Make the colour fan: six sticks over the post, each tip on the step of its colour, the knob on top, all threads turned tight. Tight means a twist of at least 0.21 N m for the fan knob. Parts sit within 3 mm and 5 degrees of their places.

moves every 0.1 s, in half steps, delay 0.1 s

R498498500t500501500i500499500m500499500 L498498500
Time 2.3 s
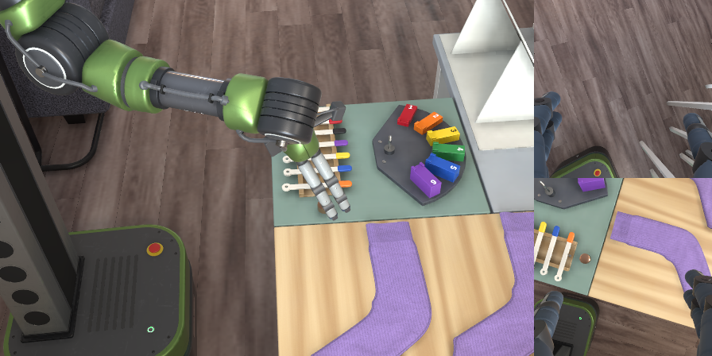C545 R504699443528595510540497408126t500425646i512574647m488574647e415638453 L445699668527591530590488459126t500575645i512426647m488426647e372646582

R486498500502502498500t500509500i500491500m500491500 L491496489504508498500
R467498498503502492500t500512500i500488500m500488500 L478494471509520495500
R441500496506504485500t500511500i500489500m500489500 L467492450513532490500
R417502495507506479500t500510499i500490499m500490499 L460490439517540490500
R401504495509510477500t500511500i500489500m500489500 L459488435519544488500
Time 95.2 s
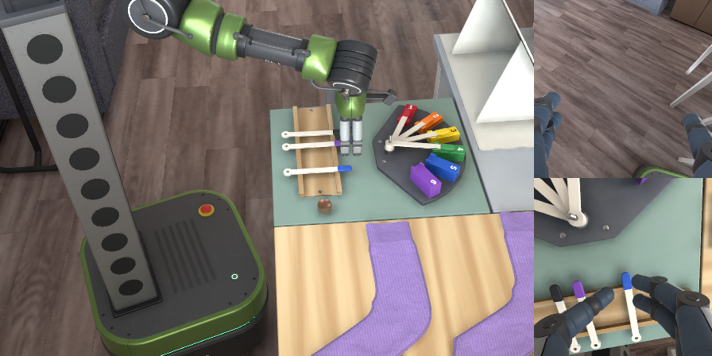C545 R519732498501600495496495400018t500482645i512518647m488517647e439650504 L436698674560571536551500414126t500575645i512426647m488426647e402647584

R437536490502490502500
R468530495
hold
hold
R498502500500500500500
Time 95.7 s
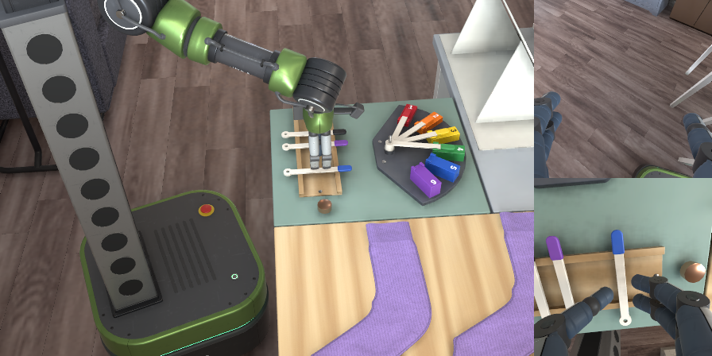C545 R507738496500600496503496400019t500481645i512518647m488517647e431649507 L436698674560571536551500414126t500575645i512426647m488426647e402647584

hold
R498498500
R498506500
R498522500
R500536500
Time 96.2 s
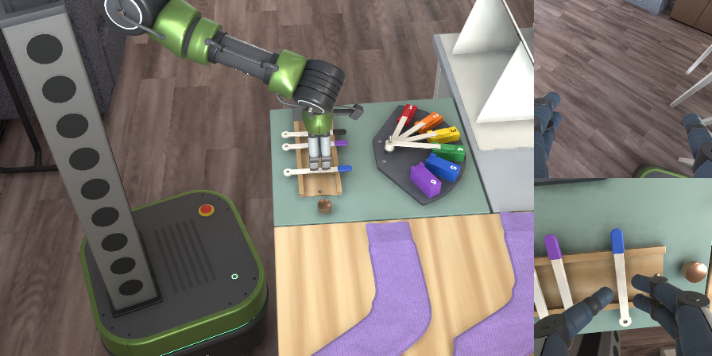C545 R506739496500600496503496400019t500481645i512518647m488517647e431649507 L436698674560571536551500414126t500575645i512426647m488426647e402647584

R500542502
R500534500
hold
R498510500
hold
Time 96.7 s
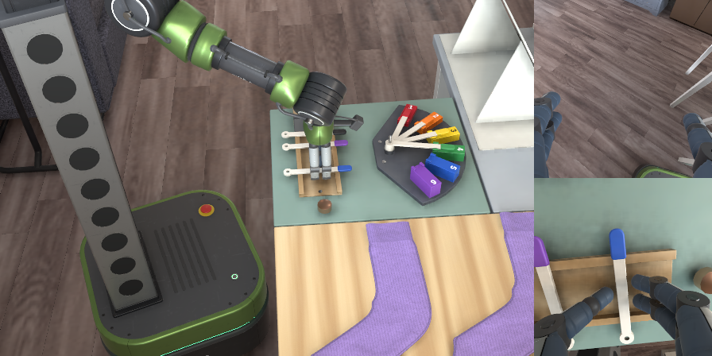C545 R507745496500600496503496400019t500481645i512518647m488517647e434650506 L436698674560571536551500414126t500575645i512426647m488426647e402647584

hold
hold
R500498500t500503500i500494499m500496500
R502498500t500504500m500495500
Ri500494500m500495500
R502498500t500504500i500495500m500495500
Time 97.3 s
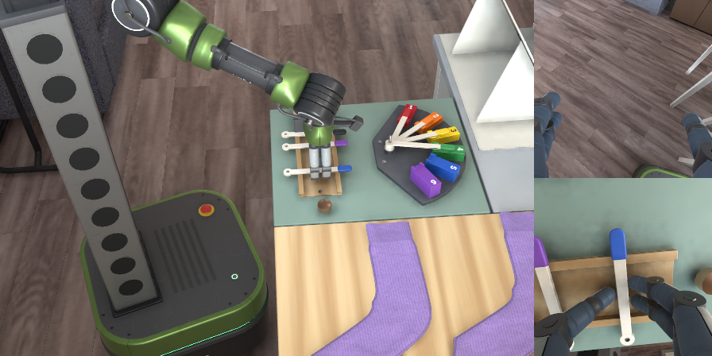C545 R507745496500600496503496400013t500484645i512513647m488514647e435650505 L436698674560571536551500414126t500575645i512426647m488426647e402647584

R502500500t500504500i500495500m500495500
R502498498t500499501i500499500m500495500
R502486498t500503499i500497499m500497499
R502470498500502500500t500509496i500493497m500494497
R508448501500510500500t500515493i500489495m500491495
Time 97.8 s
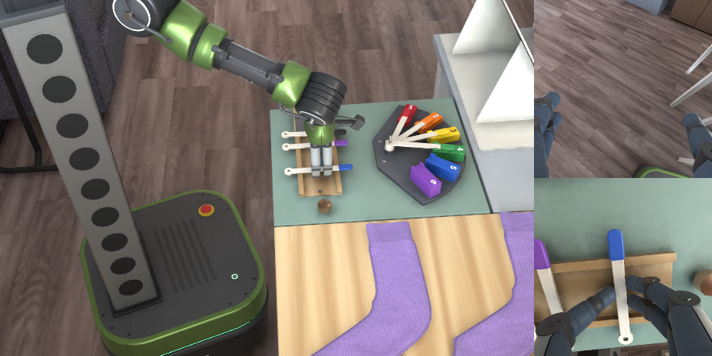C545 R507744496500600496503496400009t500484646i512511647m488511647e435650505 L436698674560571536551500414126t500575645i512426647m488426647e402647584

R518434503498520500500t500515493i500488495m500490495
R546432503498532500500i500488495m500489495
R576442506498538502500
R604462506498542502500
R620480507498544502500
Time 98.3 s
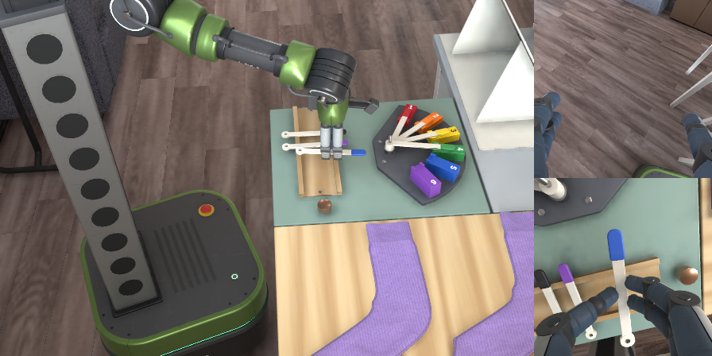C545 R515733496499600495486495401007t500487644i512510647m488511646e434650506 L436698674560571536551500414126t500575645i512426647m488426647e402647584

R628492508498544500500
R628496508496544499500
R624498509496544499500
R618498508496542499500
R604500508498536500500
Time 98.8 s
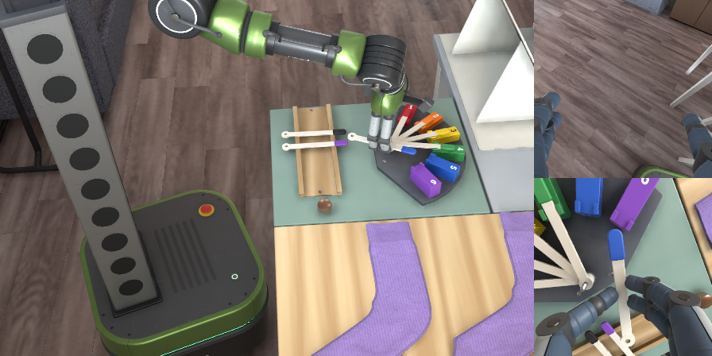C545 R541732498496600493457492410007t500487644i512510647m488511646e452649501 L436698674560571536551500414126t500575645i512426647m488426647e402647584

R586502505498530498500
R560510503498522498500
R538514502498516498500
R518512503
hold
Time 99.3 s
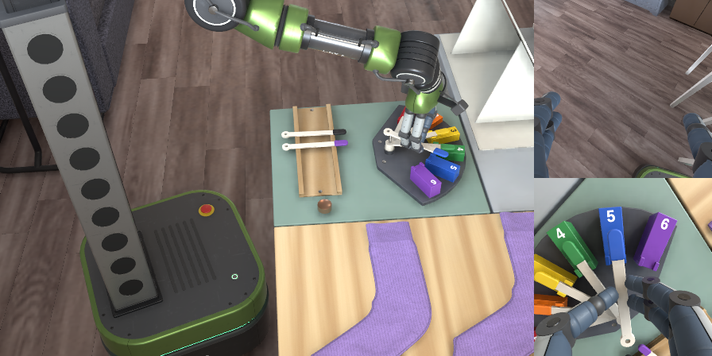C545 R555734499495600493441491420007t500487644i512510647m488511646e467645500 L436698674560571536551500414126t500575645i512426647m488426647e402647584

R500502500
hold
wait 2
R498502500
R498504498
R498506498498500500500
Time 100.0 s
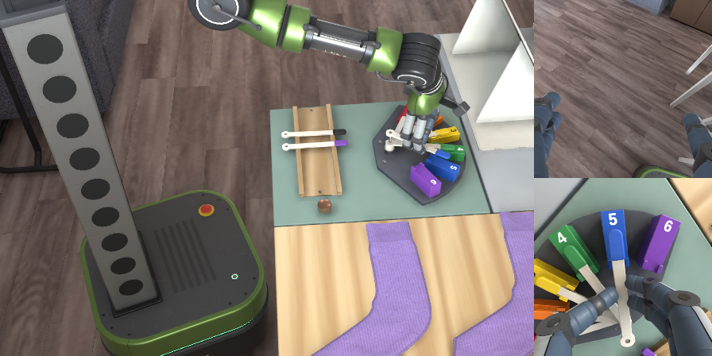C545 R556734499495600493440491420007t500487644i512510647m488511646e469645500 L436698674560571536551500414126t500575645i512426647m488426647e402647584

R498506498
R498508500
R498510500
R498508500
Rt500513495i500487494
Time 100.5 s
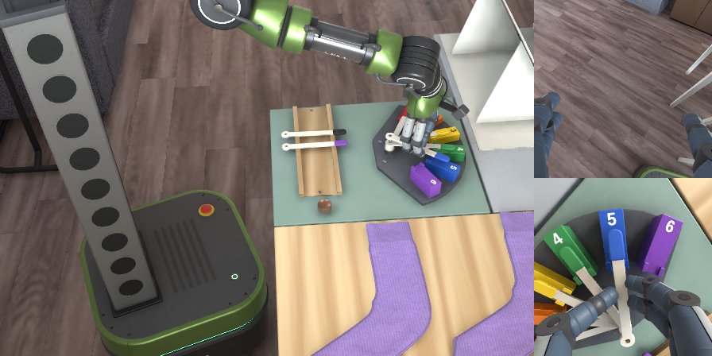C545 R556736499495600492440491420007t500487644i512510647m488511646e470645500 L436698674560571536551500414126t500575645i512426647m488426647e402647584

hold
hold
R498502502
R498506502
R498508502
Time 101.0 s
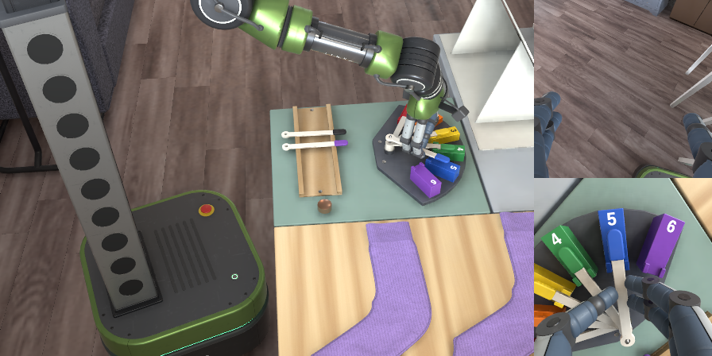C545 R556737499495600492440491420007t500486645i512510646m488510646e470645500 L436698674560571536551500414126t500575645i512426647m488426647e402647584

R498508500
R500508500
R500510500
hold
hold
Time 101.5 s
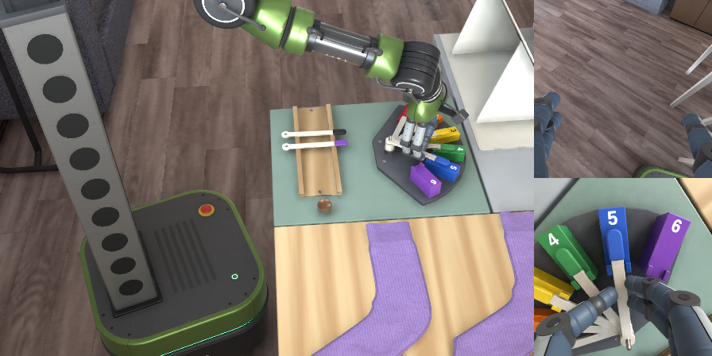C545 R556739499495600492440490420007t500486645i512510646m488510646e471644500 L436698674560571536551500414126t500575645i512426647m488426647e402647584

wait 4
R496498499
hold
hold
hold
Rt500510496i500491496m500491496
R498500502t500503499i500497499m500497499
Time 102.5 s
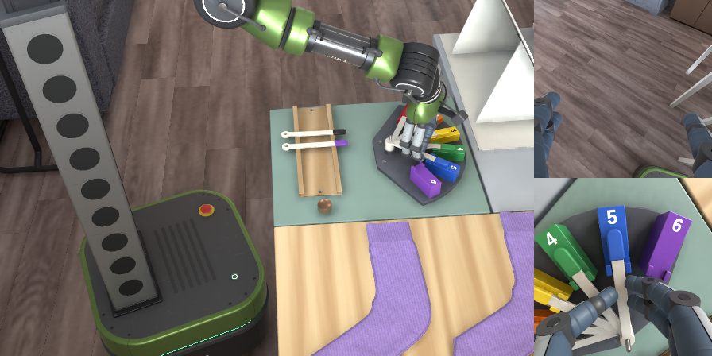C545 R556739499495600492440491420007t500486645i512510646m488510646e471644500 L436698674560571536551500414126t500575645i512426647m488426647e402647584

Rt500499500i500501500m500501500
R498496500t500498500i500502500m500502500
R498484500t500497500i500503500m500503500
R494470501500498500500t500497500i500503500m500503500
R474454508502488500500
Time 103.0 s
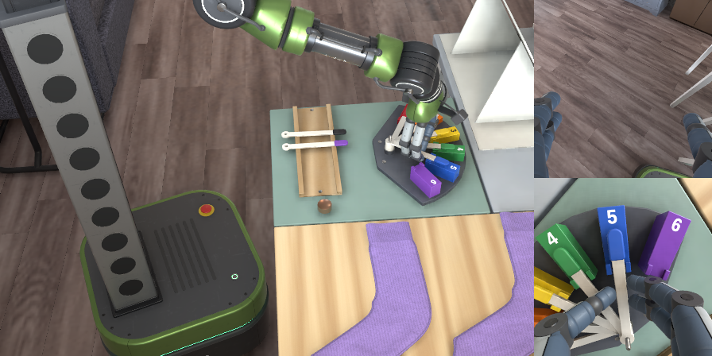C545 R556738499495600492440491420012t500484645i512513647m488513647e471644500 L436698674560571536551500414126t500575645i512426647m488426647e402647584

R447448516502476500500t500499500i500504500m500504500
R413460527504464501500
R385478535504458499500
R368492542504454499500
R362500543504452499500t500499501
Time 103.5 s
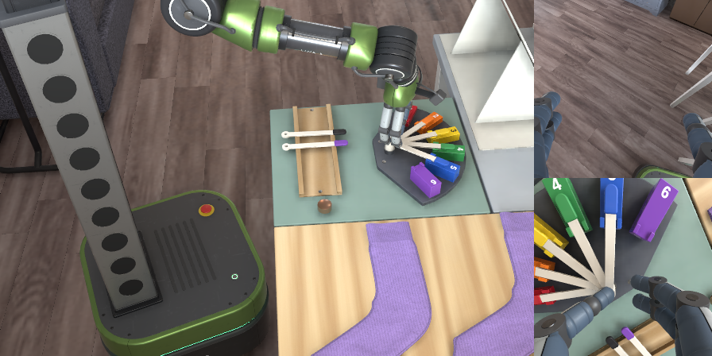C545 R542731503497600493457492410018t500482645i512517647m488517647e457648501 L436698674560571536551500414126t500575645i512426647m488426647e402647584

R361502545504452501500
R362506543504452501500
R370512540504454501500
R381520536504458501500
R411530527504466501500
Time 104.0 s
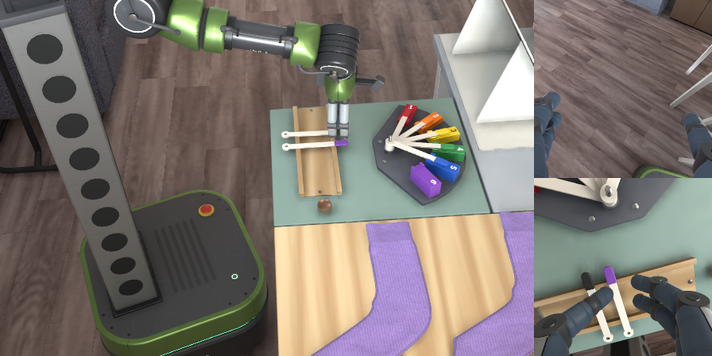C545 R515733512500600495488495401019t500481646i512517647m488517647e433650504 L436698674560571536551500414126t500575645i512426647m488426647e402647584

R443536517504476501500
R470528509
R487516504502494500500
R496506501
hold
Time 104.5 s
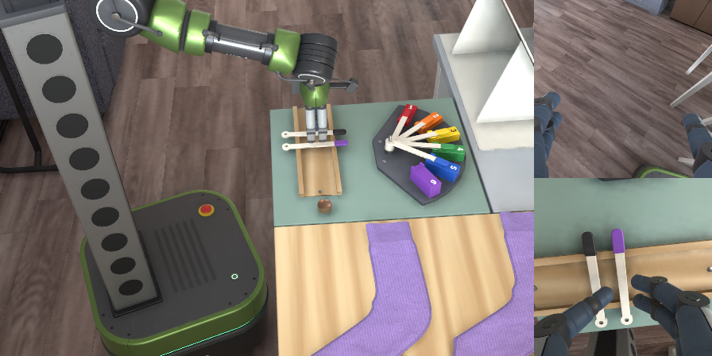C545 R506738515500600497502497400019t500481646i512517647m488517647e426649505 L436698674560571536551500414126t500575645i512426647m488426647e402647584

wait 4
R500500498
hold
R500500498
hold
hold
R498516500
R498530500500498500500
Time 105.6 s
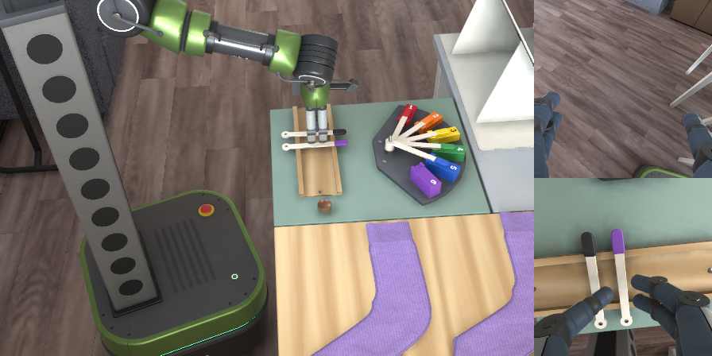C545 R506738515500600497502497400019t500481646i512517647m488517647e427649505 L436698674560571536551500414126t500575645i512426647m488426647e402647584

R498540500
R500540498
R500528498
hold
hold
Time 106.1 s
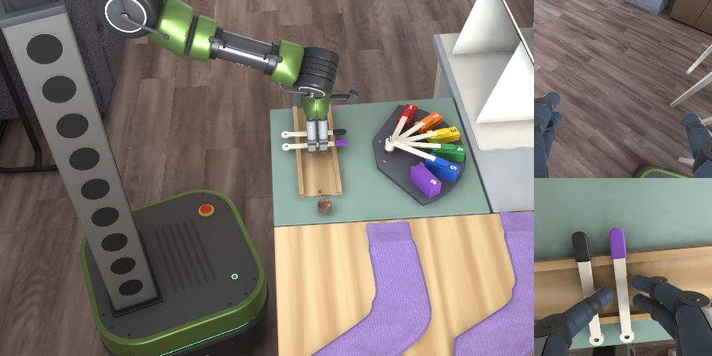C545 R506745515500600497503497400019t500481646i512517647m488517647e430649505 L436698674560571536551500414126t500575645i512426647m488426647e402647584

R498502500
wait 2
Rt500506500i500495500m500495500
R500498500
R502498500t500506500i500495500m500495500
Rt500506500i500494500m500495500
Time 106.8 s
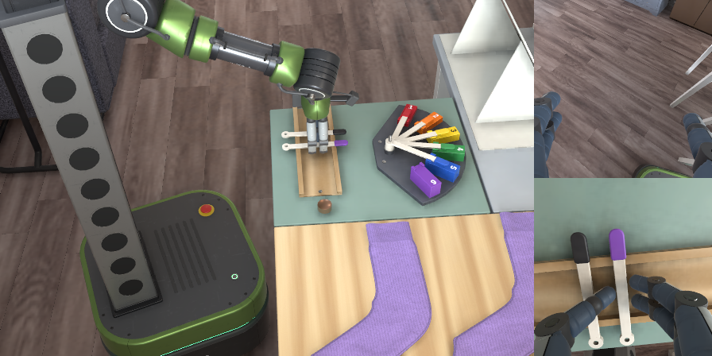C545 R506745515500600497503497400013t500485646i512514647m488515647e430649505 L436698674560571536551500414126t500575645i512426647m488426647e402647584

R502500500t500501500i500497500m500495500
R502498500t500506497i500495498m500496498
R502486498t500512494i500492496m500492496
R502472498500502500500t500517492i500488495m500489495
R505452497500516500500t500515493i500489495m500489495
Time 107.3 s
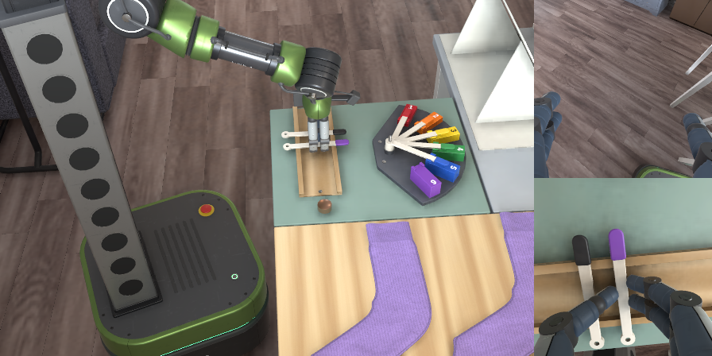C545 R507745515500600497503497400008t500487646i512512647m488512647e431649504 L436698674560571536551500414126t500575645i512426647m488426647e402647584

R511438494498530500500i500488494
R526436486498540502500i500488495m500488495
R544444479498546502500
R559460473498548502500
R570476468498548500500
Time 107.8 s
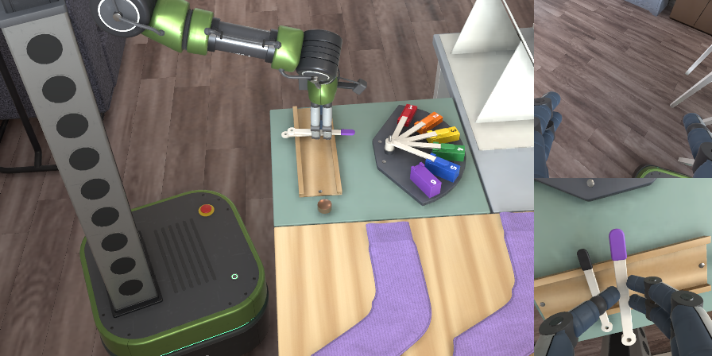C545 R510734513499600496484496401006t500488645i512512646m488512646e427649505 L436698674560571536551500414126t500575645i512426647m488426647e402647584

R574488465498548500500
R574496465498548500500
R574498465498548502500
R574498465498548502500
R575498463498548500500
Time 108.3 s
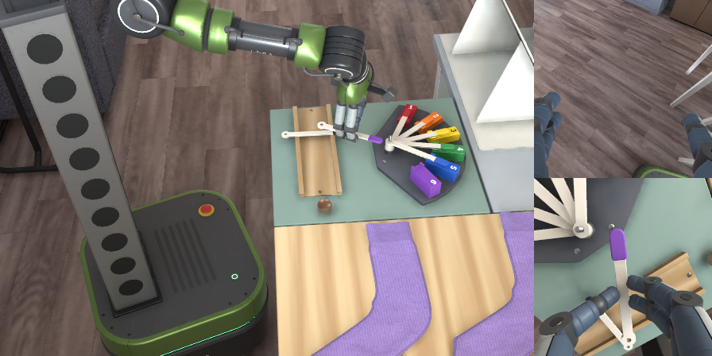C545 R525732506496600495452494412006t500488645i512512647m488512646e437650504 L436698674560571536551500414126t500575645i512426647m488426647e402647584

R575498463498548500500
R575498463496548499500
R574498465496548499500
R572502467496546499500
R568504468498544500500
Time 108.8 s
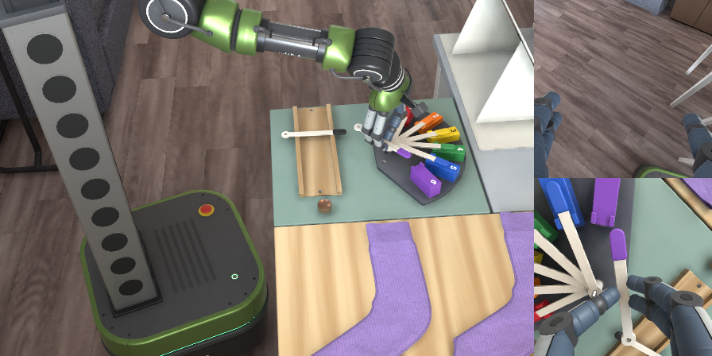C545 R540732499494600495426492433006t500488645i512512647m488512646e449649502 L436698674560571536551500414126t500575645i512426647m488426647e402647584

R553510474498534500500
R535514481500524500500
R518512491500514500500
hold
hold
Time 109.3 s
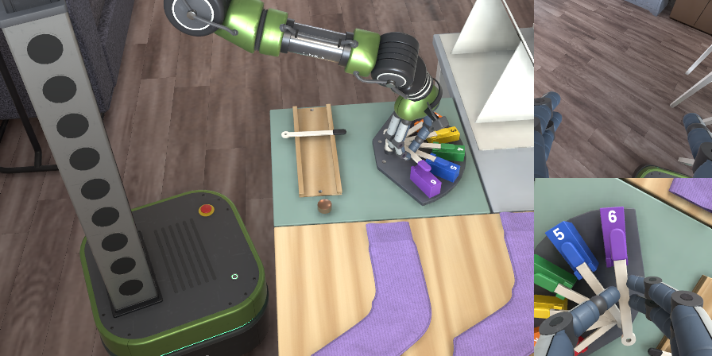C545 R551734494492600496413491452006t500488645i512512647m488512646e459648501 L436698674560571536551500414126t500575645i512426647m488426647e402647584

R498500500
hold
hold
R500500500
R500502500
R500504500
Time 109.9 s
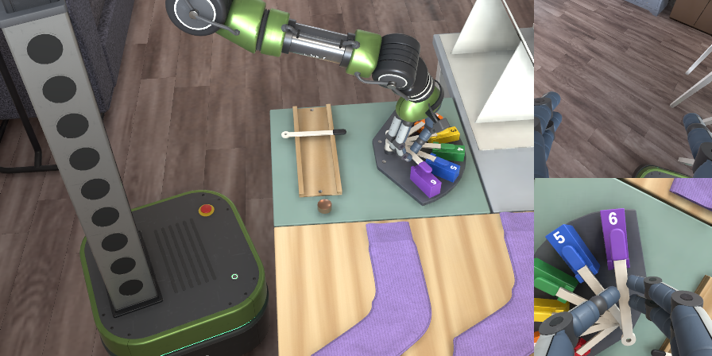C545 R551734494492600496412491453006t500488645i512512647m488512646e460647501 L436698674560571536551500414126t500575645i512426647m488426647e402647584

R500506500
R500510500
R498512500
hold
hold
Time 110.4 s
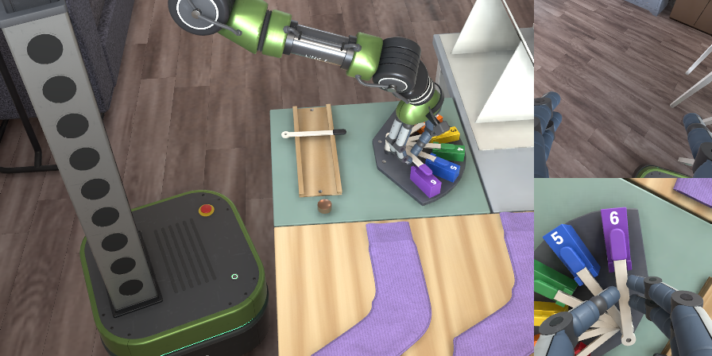C545 R551736494492600496412491452006t500488645i512512647m488512646e461647500 L436698674560571536551500414126t500575645i512426647m488426647e402647584

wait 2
R498502500
R500506500
R500510500
R500512500
R498508500
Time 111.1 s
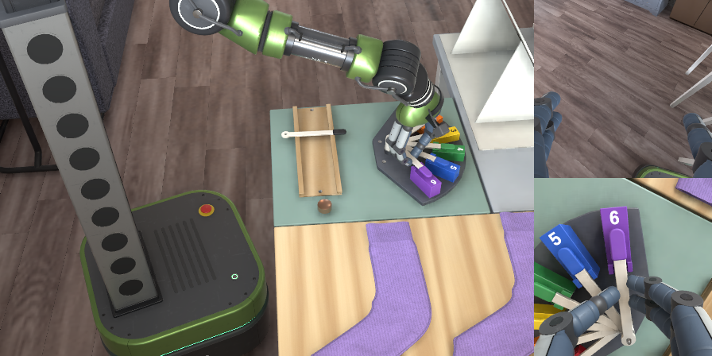C545 R551738494492600496412491453006t500488645i512512647m488512646e461647500 L436698674560571536551500414126t500575645i512426647m488426647e402647584

hold
Rt500513495i500487495
hold
hold
R496502499
R494502499
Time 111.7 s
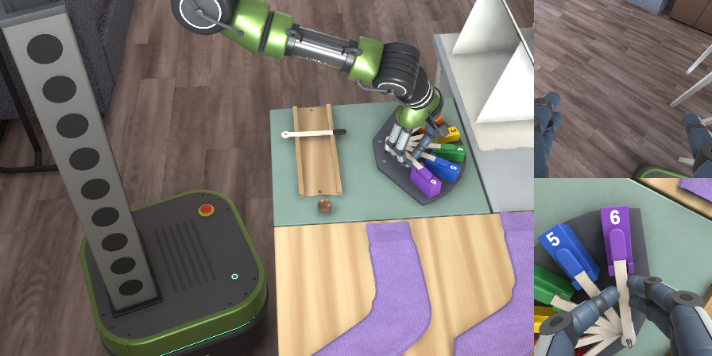C545 R551739494492600496412491453007t500488645i512512646m488512646e462647500 L436698674560571536551500414126t500575645i512426647m488426647e402647584

R494502501
R496502501
hold
hold
R498502500
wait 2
R498500500t500510496i500491496m500491496
Rt500503499i500497499m500497499
Rt500499500i500501500m500501500
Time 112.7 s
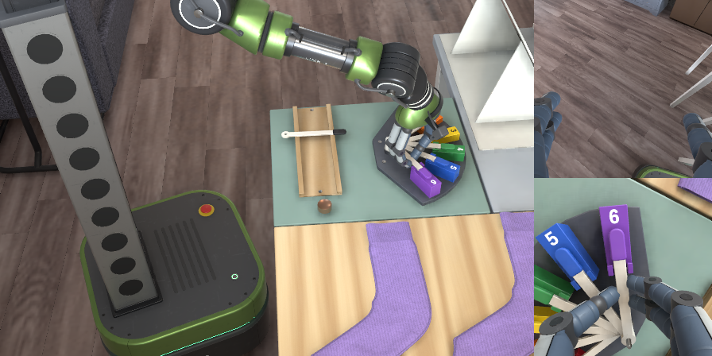C545 R551739494492600496412491453007t500488645i512512646m488512646e462647500 L436698674560571536551500414126t500575645i512426647m488426647e402647584

R498498500t500498500i500502500m500502500
R498488500t500497500i500503500m500503500
R494474497t500496500i500504500m500504500
R480458489502500498500t500496500
R457452477502502498500m500502500
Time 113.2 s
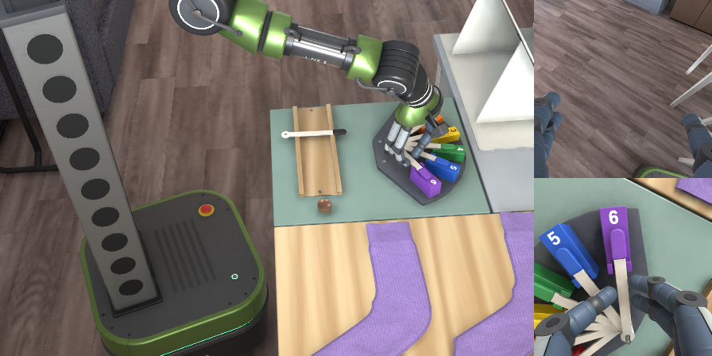C545 R551737494492600496412491452015t500484645i512516647m488516646e461647500 L436698674560571536551500414126t500575645i512426647m488426647e402647584

R427462460502504498500
R405476449501504496500t500499500
R390490440501504496500
R384498439501504496500
R382502437500506498500
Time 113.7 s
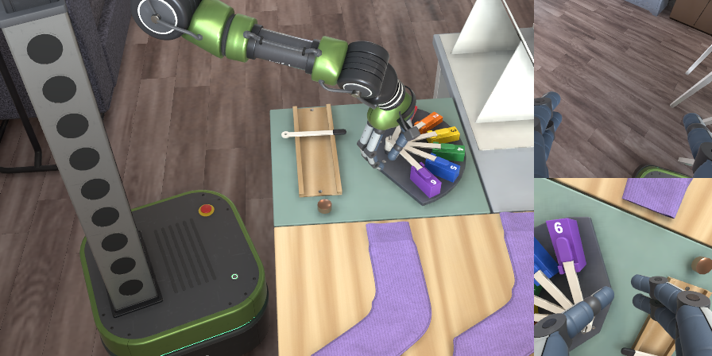C545 R535731485495600498411494454018t500482645i512517647m488517647e445650502 L436698674560571536551500414126t500575645i512426647m488426647e402647584

R384504439500506498500
R390508442500504498500
R403512448500504498500
R425520460
R450524472
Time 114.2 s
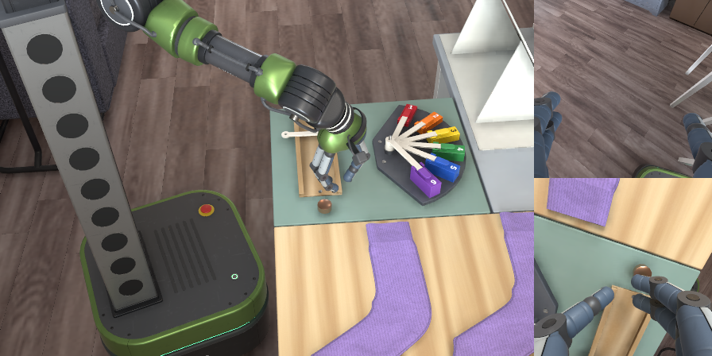C545 R514732474497600499410496457018t500482645i512517647m488517647e430649509 L436698674560571536551500414126t500575645i512426647m488426647e402647584

R472520485
R487510494500500500500
hold
hold
hold
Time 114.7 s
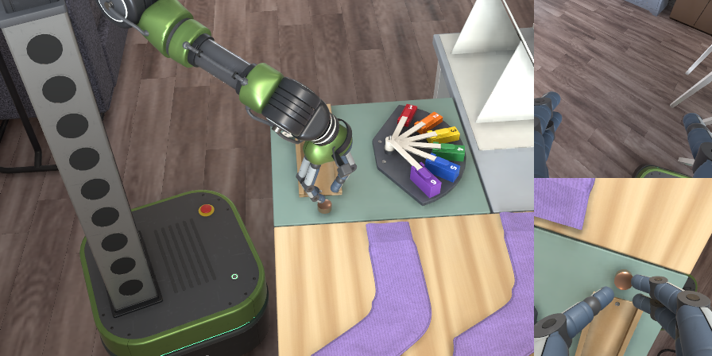C545 R509735471497600499409497458018t500482645i512517647m488517647e429649511 L436698674560571536551500414126t500575645i512426647m488426647e402647584

R498508502t500496500i500504500m500504500
R496516501t500492500i500508500m500508500
R495526503
R495530503
R495534503
R496536501
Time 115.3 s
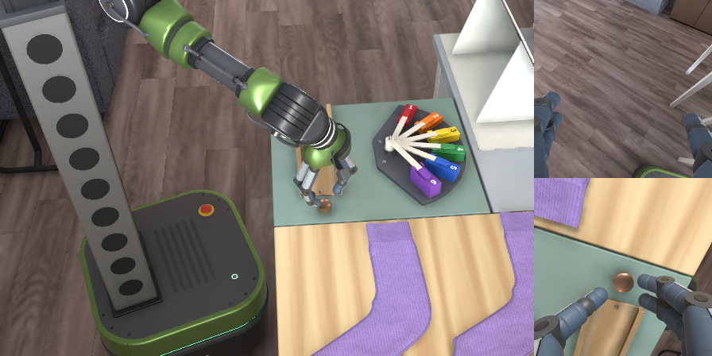C545 R508739472497600499409496458033t500474645i512524647m488524647e429649511 L436698674560571536551500414126t500575645i512426647m488426647e402647584

R498534502
R498530500
R500520500
hold
hold
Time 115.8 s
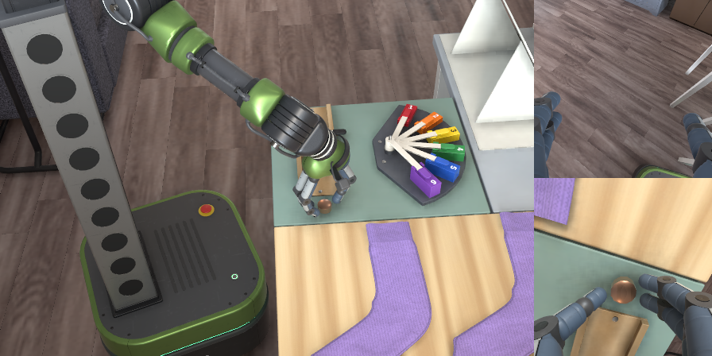C545 R508745472497600499409496458034t500474645i512525647m488525647e431649509 L436698674560571536551500414126t500575645i512426647m488426647e402647584

hold
R498500500
hold
Rt500505500i500494500m500495500
hold
Rt500505500m500495500
Rt500505500i500494500m500495500
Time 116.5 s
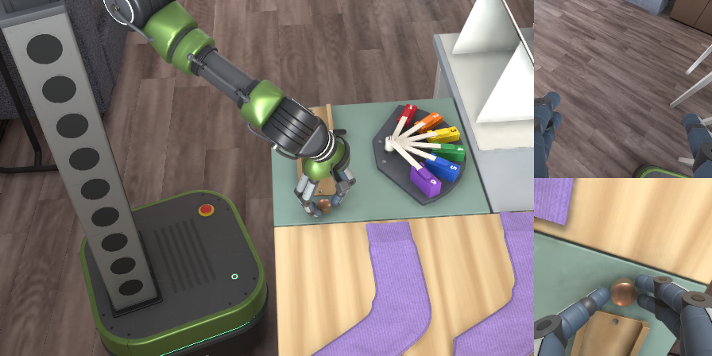C545 R508746472497600499409496458026t500478645i512521647m488521647e432649509 L436698674560571536551500414126t500575645i512426647m488426647e402647584

Rt500505500m500495500
Rt500505499i500496499m500497499
R500492498t500513494i500489495m500490496
R498480500t500521489i500482492m500484493
R500462502500492500500t500520491i500483493m500485494
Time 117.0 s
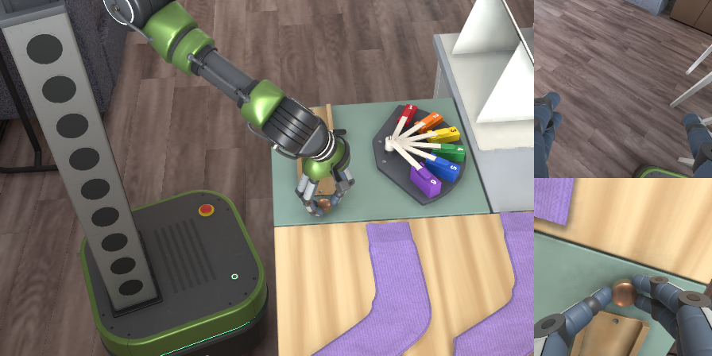C545 R508745472497600499409496458019t500482645i512518646m488518646e432649509 L436698674560571536551500414126t500575645i512426647m488426647e402647584

R501444504500478500500t500521491i500481493m500483494
R508434511498464500500t500523490i500479491m500480492
R517434521498456500500t500523489i500478491
R527444533498452502500t500524488m500479491
R538458540500452502500i500477490m500478491
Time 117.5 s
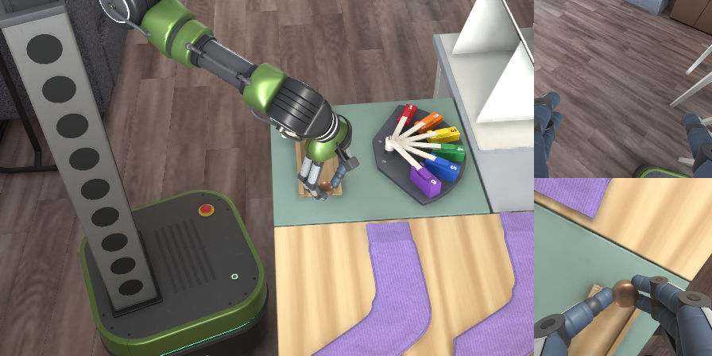C545 R510734474497600497419496441017t500483644i512517646m488518646e430649510 L436698674560571536551500414126t500575645i512426647m488426647e402647584

R545472548500452502500t500525488
R550484552500452500500
R552494555500450500500
R552498557500450500500
R552500557500450500500
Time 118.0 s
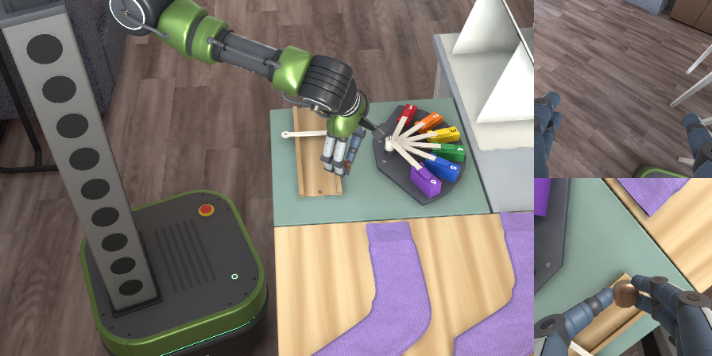C545 R519730484498600495443495418017t500483644i512517646m488518646e434650506 L436698674560571536551500414126t500575645i512426647m488426647e402647584

R552500557500452500500
R550500556500452500500
R550498556500452500500
R552498557500452500500
R552498557500452502500
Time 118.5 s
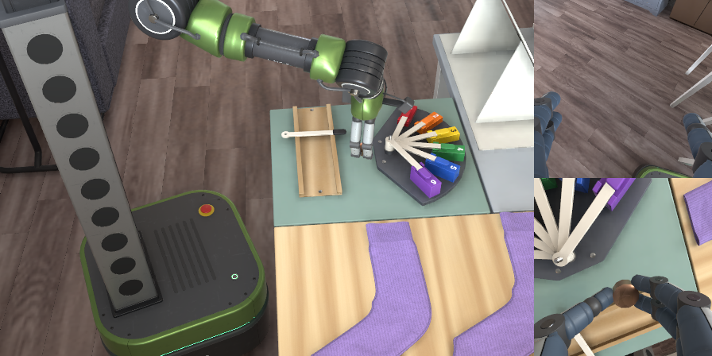C545 R530730495499600494474494404017t500483644i512517646m488518646e444650502 L436698674560571536551500414126t500575645i512426647m488426647e402647584

R552500557500452502500
R550500554500450500500
R545502550500454500500
R538508542500460500500
R526510528500448500500t500524489m500477490
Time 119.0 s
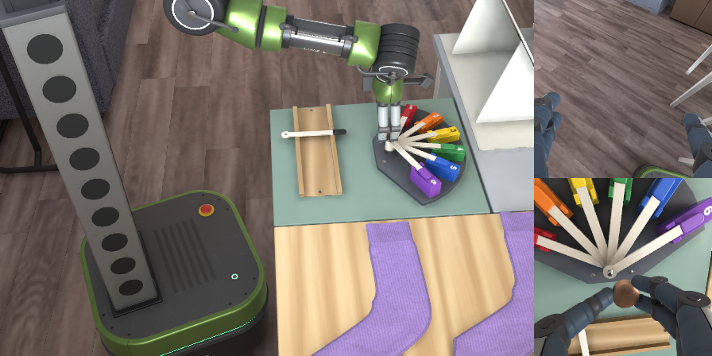C545 R540731506501600493507493401017t500483644i512517646m488518646e458648501 L436698674560571536551500414126t500575645i512426647m488426647e402647584

R512506516500418500500
R503502505500388500500
R498498502500370500500
R496498499500362500500
R496498499500360502500
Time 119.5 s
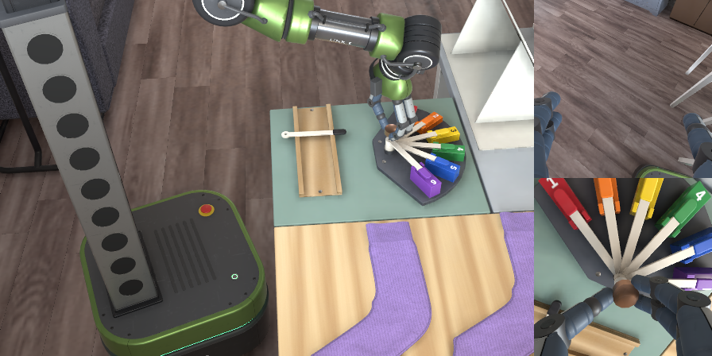C545 R543732508506600494566492425017t500483644i512517646m488518646e470645502 L436698674560571536551500414126t500575645i512426647m488426647e402647584

R496498497500360502500
R496496497500360502500
R496496497500360502500
R498496500500358502500
R498498498500358502500
